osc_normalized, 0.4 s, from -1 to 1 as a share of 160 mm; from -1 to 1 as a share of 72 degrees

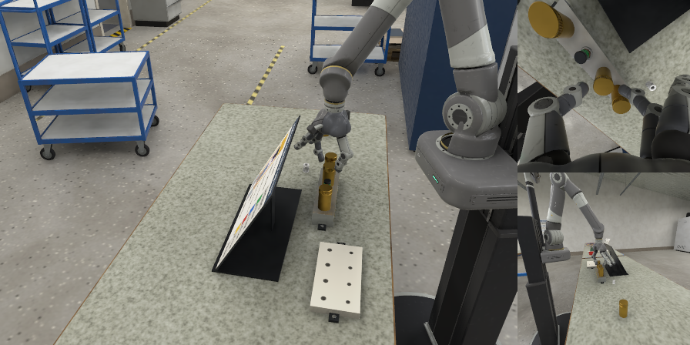R 389 -160 133, 0 0 -100, 56 -83 0, 53, tips 0 -39 176, 30 120 161, 0 37 178, -30 121 161. Base. Camera 652 1032 854, -3 -84 -54, -100 4 -2

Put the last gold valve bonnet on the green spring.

[-0.043, -0.270, 0.235, 0.000, 0.000, 0.000, 0.30, 0.000, 0.000, 0.000, 0.000, 0.007, -0.002, 0.000, 0.000, 0.000, 0.000, 0.015, -0.017, 0.000, 0.000, 0.000]
